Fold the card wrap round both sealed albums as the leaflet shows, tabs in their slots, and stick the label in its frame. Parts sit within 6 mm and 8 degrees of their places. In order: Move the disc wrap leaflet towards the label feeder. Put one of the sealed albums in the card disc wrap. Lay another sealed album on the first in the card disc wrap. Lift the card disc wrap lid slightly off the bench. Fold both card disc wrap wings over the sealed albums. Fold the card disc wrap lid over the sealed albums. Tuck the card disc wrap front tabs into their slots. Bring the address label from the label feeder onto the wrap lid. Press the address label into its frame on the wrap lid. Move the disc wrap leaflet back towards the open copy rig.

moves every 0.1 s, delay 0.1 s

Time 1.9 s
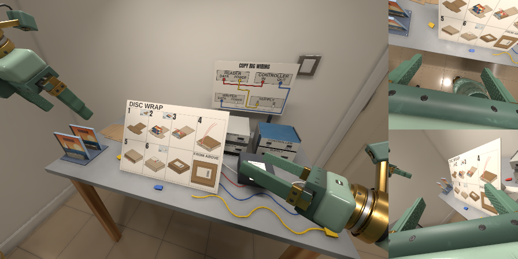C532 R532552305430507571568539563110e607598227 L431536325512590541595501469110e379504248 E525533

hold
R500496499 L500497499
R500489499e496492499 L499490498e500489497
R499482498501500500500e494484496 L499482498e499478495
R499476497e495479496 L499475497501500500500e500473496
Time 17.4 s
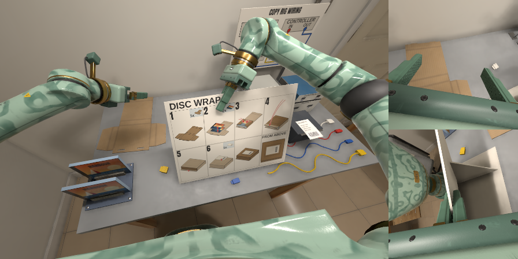C553 R519580330455573448482550585003e596554309 L443591359522564573596500471110e380558266 E491553

R505483498500507500500e508500496
R509486498499513499500e515506490
R511491498499515499500
R511494498500515500500
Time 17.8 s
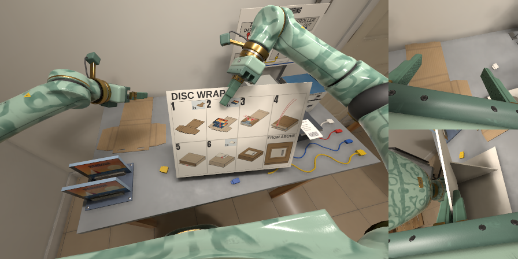C553 R522574330448573455495550587003e600554307 L443591359522564573596500471110e380558266 E491553

R512496497500515500500
R514497495499515499500
R517498493499515499500
R519499492499515499500
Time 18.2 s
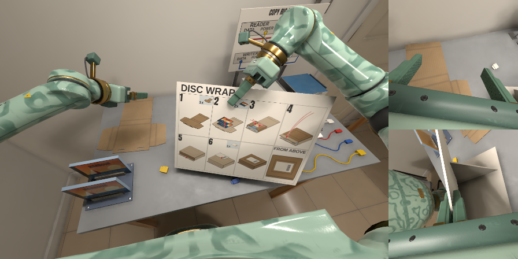C553 R528572328438572469516550585003e609558299 L443591359522564573596500471110e381558266 E491553

R520500491499515499500
R521499491499515499500
R522499490500515499500
R524499490500514499500
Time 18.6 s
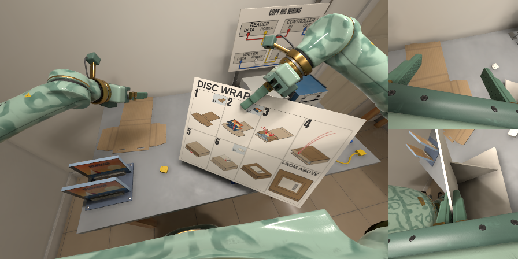C553 R537572325432572485536550579003e621558287 L443591359522564573596500471110e380558266 E491553

R526499489499514499500
R527500489498515499500
R528500489499515499500
R528499490499515499500
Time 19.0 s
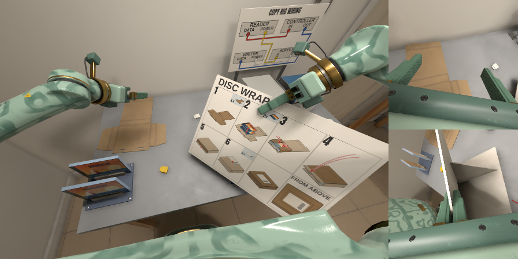C553 R548573321430572502554550568003e633549270 L443591359522564573596500471110e380558266 E491553

R528499492499515498500
R529499493499515498500
R530499494499515499500
R529499495499515499500
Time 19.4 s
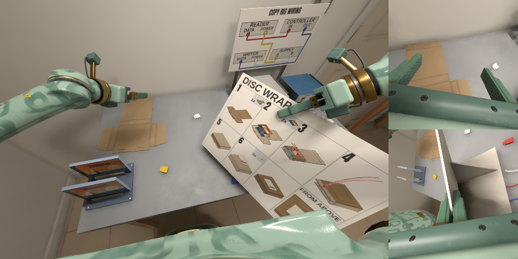C553 R561573318433572519569550552003e638523250 L443591359522564573596500471110e381558266 E491553

R529500496498515498500
R528502498498515499500
R527504500499515499500
R527505502499515499500
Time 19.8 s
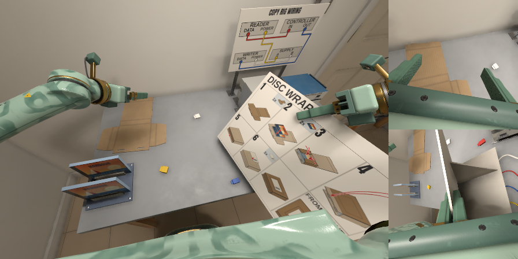C553 R573573317440572534580550534003e635511237 L443591359522564573596500471110e380558266 E491553

R527508502499515499500
R525511501499514500500
R514511500499508500500
R504509499
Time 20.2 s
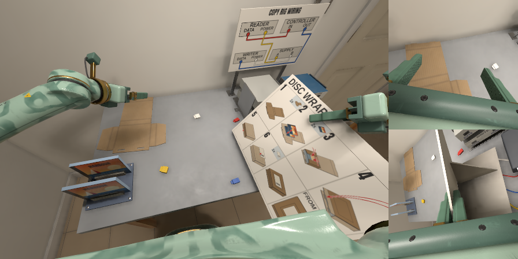C553 R584578318449573546585550516003e633507231 L443591359522564573596500471110e380558266 E491553

R500507499
R500504499500501501537
R500502499
R500500499499500500500
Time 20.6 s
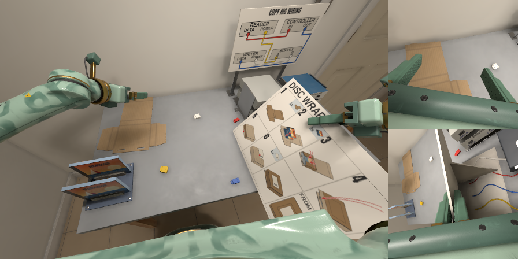C553 R585581318449572548585550515023e633508231 L443591359522564573596500471110e380558266 E491553

hold
R501498499499500500505
R509487491
R517474483500500500505
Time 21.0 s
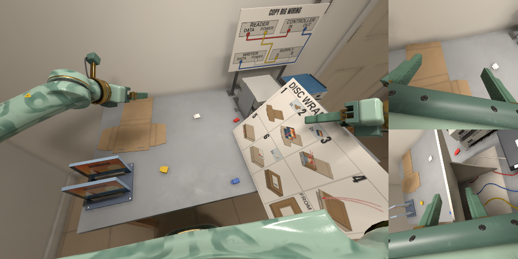C553 R585580317449573546585550515045e633508231 L443591359522564573596500471110e380558266 E491553

R520469480
R519472482
R512483489
hold
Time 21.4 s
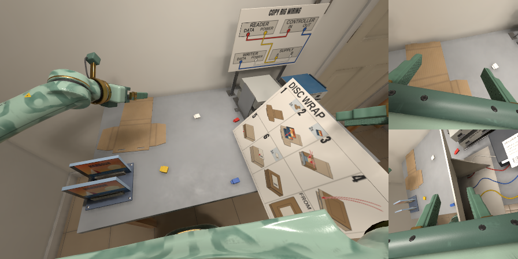C553 R594568310450572547585550515050e629505217 L443591359522564573596500471110e381558266 E491553

hold
hold
R500480500
R500464500e494496492
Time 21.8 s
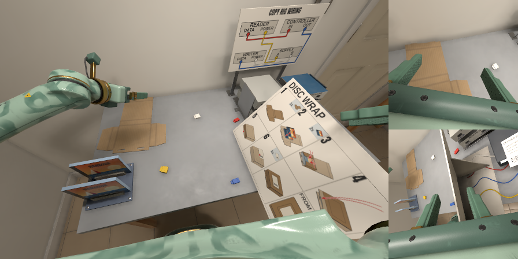C553 R594566309449573546585550515050e628505215 L443591359522564573596500471110e380558266 E491553

R499474499
R500491500
hold
hold
